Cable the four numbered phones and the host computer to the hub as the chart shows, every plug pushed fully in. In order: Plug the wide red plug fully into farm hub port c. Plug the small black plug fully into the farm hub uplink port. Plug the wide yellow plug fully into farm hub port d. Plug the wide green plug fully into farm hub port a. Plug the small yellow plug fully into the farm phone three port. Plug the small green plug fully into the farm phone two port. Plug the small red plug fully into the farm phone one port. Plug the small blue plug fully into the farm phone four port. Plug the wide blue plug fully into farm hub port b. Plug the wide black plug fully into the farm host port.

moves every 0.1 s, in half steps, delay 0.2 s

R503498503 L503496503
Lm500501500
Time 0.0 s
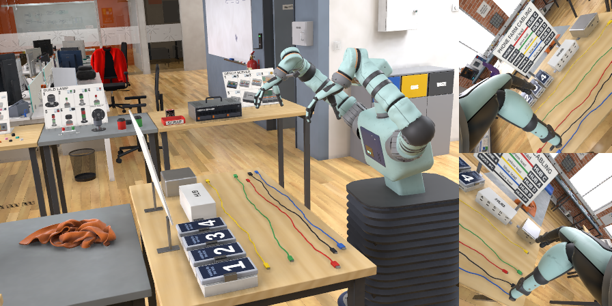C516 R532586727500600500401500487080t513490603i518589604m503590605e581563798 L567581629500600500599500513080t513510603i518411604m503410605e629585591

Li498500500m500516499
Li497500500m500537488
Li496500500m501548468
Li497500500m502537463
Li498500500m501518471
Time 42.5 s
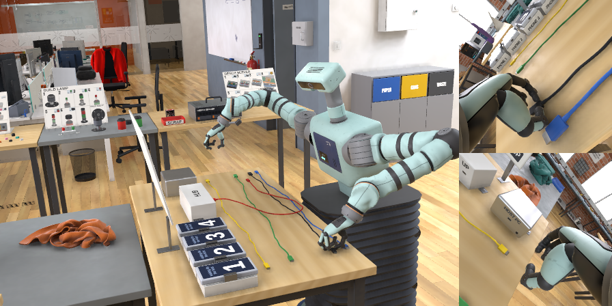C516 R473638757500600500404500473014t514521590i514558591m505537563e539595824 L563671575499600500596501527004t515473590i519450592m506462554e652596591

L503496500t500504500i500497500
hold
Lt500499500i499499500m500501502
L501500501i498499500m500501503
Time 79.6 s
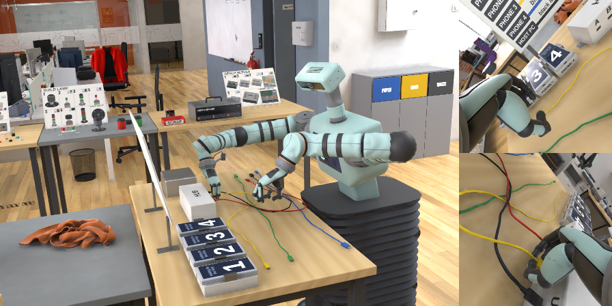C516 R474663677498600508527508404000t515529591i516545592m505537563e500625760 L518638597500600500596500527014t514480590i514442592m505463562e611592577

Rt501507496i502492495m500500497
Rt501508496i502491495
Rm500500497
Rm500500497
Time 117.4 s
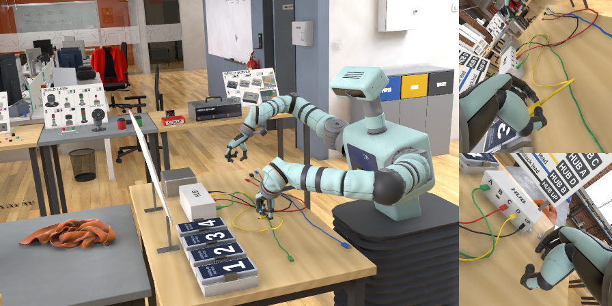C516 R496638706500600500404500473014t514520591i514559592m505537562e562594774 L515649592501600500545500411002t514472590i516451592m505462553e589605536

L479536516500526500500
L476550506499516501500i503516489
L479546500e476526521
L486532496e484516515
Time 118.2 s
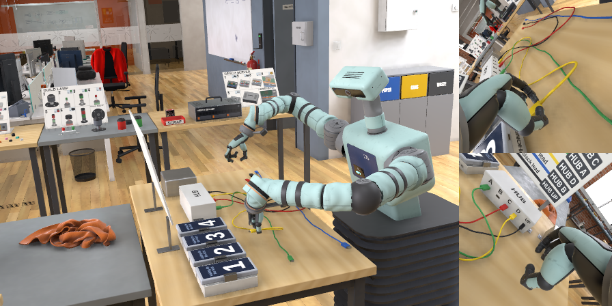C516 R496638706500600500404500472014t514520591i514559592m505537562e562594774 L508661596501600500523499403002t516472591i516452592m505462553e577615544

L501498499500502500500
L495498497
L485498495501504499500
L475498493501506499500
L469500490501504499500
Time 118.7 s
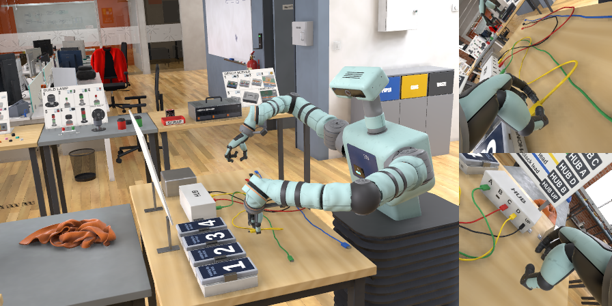C516 R496638706500600500404500472014t514520591i514559592m505537562e562594774 L507661596501600500522499402002t516472591i516452592m505462553e576615545

L471500491501504499500
L476498492
L485496495
L492496497499500501500e486514518
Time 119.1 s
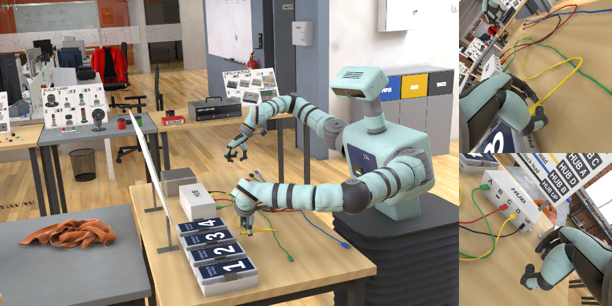C516 R496638706500600500404500472014t514520591i514559592m505537562e562594774 L500662594503600501518501402002t516472591i516452591m505462553e571617551

L496496498
hold
hold
L503498497
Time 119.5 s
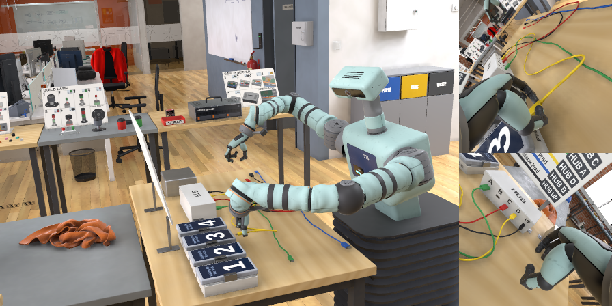C516 R496638706500600500404500472014t514520591i514559592m505537562e562594774 L497662593502600501517501402001t516471590i516452591m505462553e569619554

hold
L501498499
L500498497503502500500
L499496496504502502500e494516511
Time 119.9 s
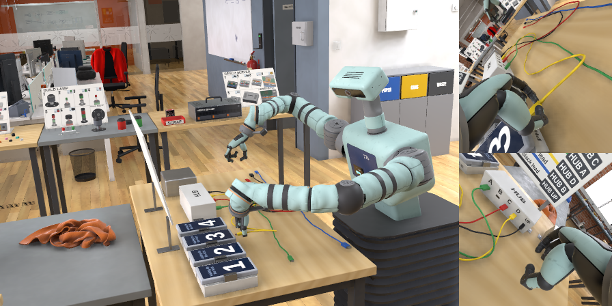C516 R496638706500600500404500472014t514520591i514559592m505537562e562594774 L497662593502600501518500402001t516471590i516452591m505462553e569619554

L500496497e492518509
L500498497
L499498499
L497496500t501485493
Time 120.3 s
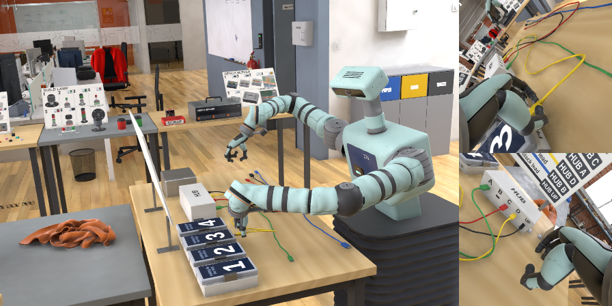C516 R496638706500600500404500472014t514520591i514559592m505537562e562594774 L496662592502600503517502401001t516471590i516452591m505462553e568621555

L499496499
L497498497
L496498496500502500500
L496498496500504500500
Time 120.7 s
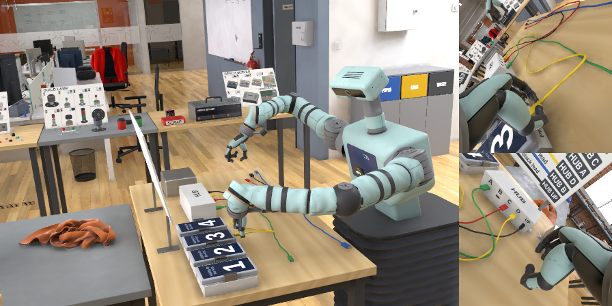C516 R496638706500600500404500472014t514520591i514559592m505537562e562594774 L495662592502600503517502401001t516471590i516452592m505462553e567621556

L495498497500506500500
hold
L496498496500502500500i502516488
hold
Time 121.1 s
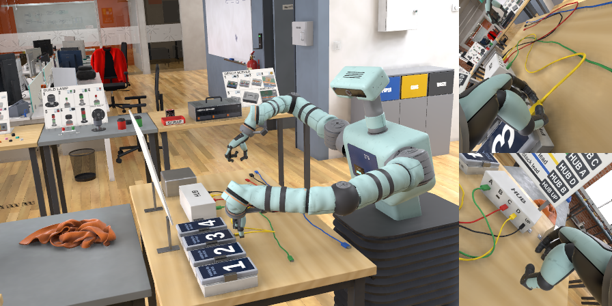C516 R497637706500600500404500472014t514520591i514559592m505537562e562594774 L495662592502600503514502401001t517471590i516452592m505462553e566621558

hold
L497500497506500500500t500484492i503517487e497514508
L497500497511500503500t500483491i503518486e500520506
L497500497511500503500
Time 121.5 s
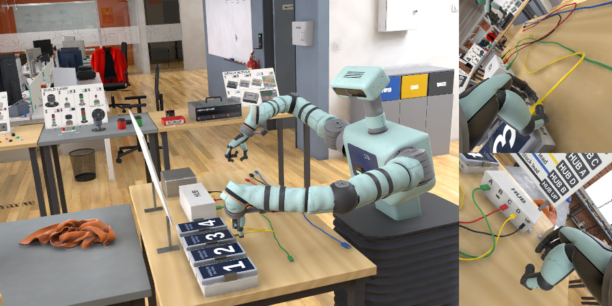C516 R496638706500600500404500472014t514520591i514559592m505537562e562594774 L494662592502600503513502401001t517471590i517452592m505462553e565621559

L496500496510500502500
L493502495
L492500494
L492500494e491506516
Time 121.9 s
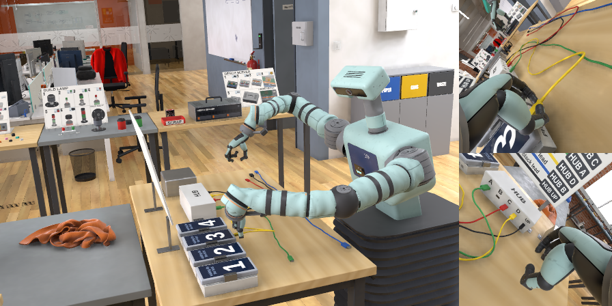C516 R497637706500600500404500472014t514520591i514559592m505537562e562594774 L494662592499599510512510401001t518471590i516452592m505462553e566624559

L492500494e491508516
Le492504515
hold
hold
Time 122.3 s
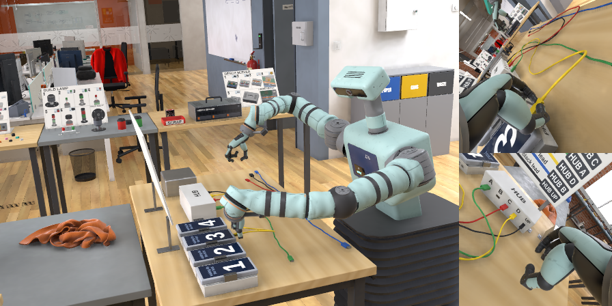C516 R497638707500600500404500472014t514520591i514559592m505537562e562594774 L493662592499599511512511401000t519470590i516452592m505462553e565625560

Lt497484492i504518485
Lt498488494i503515489
L500498494t499496498i501506497
L502496496t500501500i500499500
L503498497t500501500
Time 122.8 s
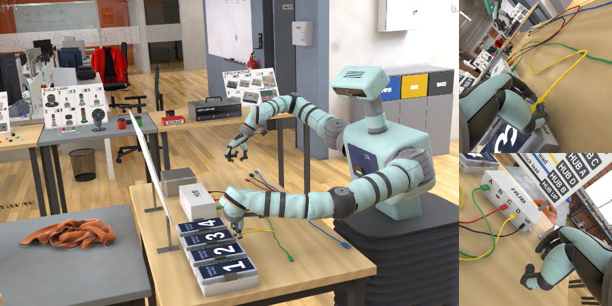C516 R496638706500600500404500472014t514520591i514559592m505537562e562594774 L493662592499599511512511401001t519470590i516452592m505462553e565626561

Lt500502500i500498500
L506496497t500502500
L507494499500498500500t500502500i500499499
L511496501497494500500
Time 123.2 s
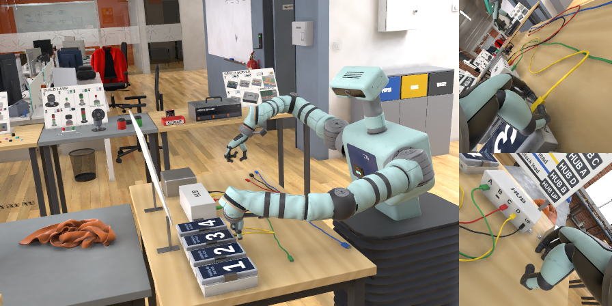C516 R496638706500600500404500473014t514520591i514559592m505537562e562594774 L493662592500599511512511401004t519473590i515449592m505462553e565626560

L517500504492490500500t500499500
L520502504489486499500i500499500
L521502505489484499500t498500500i500498500m500501504
L519500507492486500500
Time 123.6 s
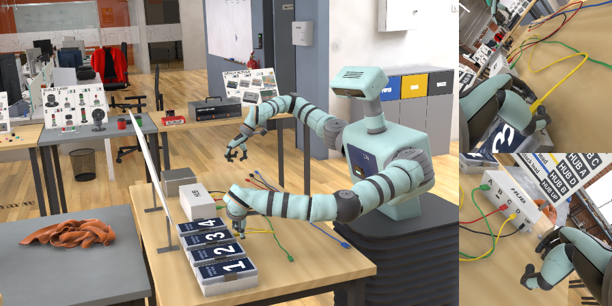C516 R496638706500600500404500472014t514520591i514559592m505537562e562594774 L495663592499600506518506402005t519474590i516449591m505462553e568626556

L515500505494490500500t497501500i499499500m500501506
Lt497501500m500500505
Lm500500505
hold
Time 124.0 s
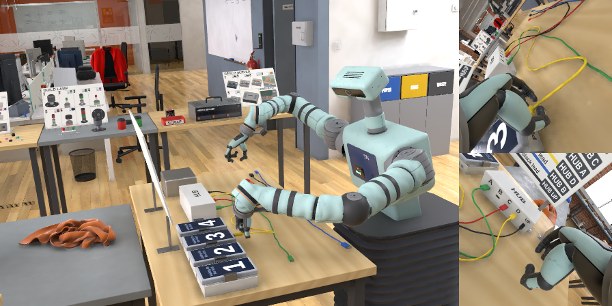C516 R496638706500600500404500472014t514520591i514559592m505537562e562594774 L498663593499600500527500404005t517474590i515447591m505464558e572626551

Lt499498501i500502501m500500502
Lt499496501i500505501
hold
Lt500496500i501506499
L503496500i501506499
